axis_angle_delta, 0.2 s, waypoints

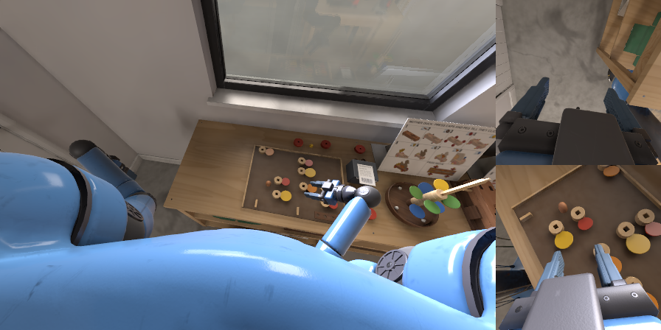R 396 -236 932, 30 61 -73, 90 -44 0, 53. L 341 659 917, 0 0 -100, 0 -100 0, 94. Base. Camera 94 10 1650, 47 7 -88, 15 -99 0

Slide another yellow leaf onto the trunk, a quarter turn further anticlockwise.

right position: -0.1 6.4 -1.9; rotation: 0.00 0.00 1.00 10.5
left position: 0.0 0.0 0.0
base: 0.0 0.0 0.0
